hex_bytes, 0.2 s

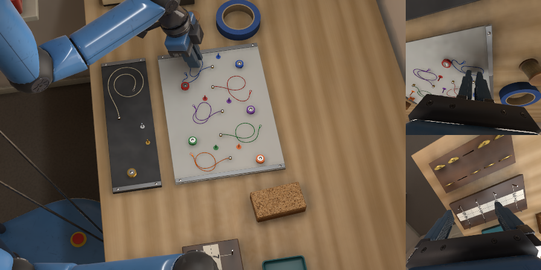R -34 1279 317, 0 100 0, 7 0 100, 94. L -49 1342 934, 27 96 -6, 22 0 97, 12. Base. Camera 1372, -2 88 48, 100 2 0

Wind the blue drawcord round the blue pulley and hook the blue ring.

80080080080080080000082A6FA7F29007AEB63DF2800800800
